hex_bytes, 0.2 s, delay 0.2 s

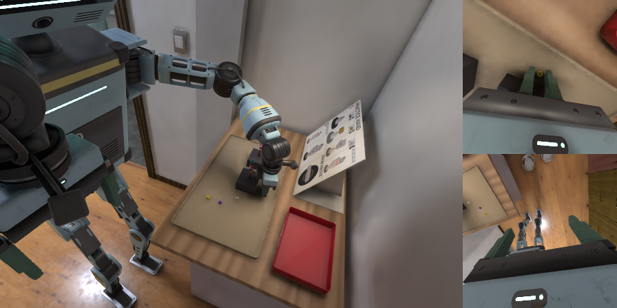R -181 308 170, 0 100 0, -46 0 -89, 110. L 191 692 576, 0 100 -1, -7 -1 -100, 21. Base. Camera 710, 6 66 74, 100 -9 0

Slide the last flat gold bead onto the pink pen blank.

80080080080080080000080C807798800800800E9F800800800
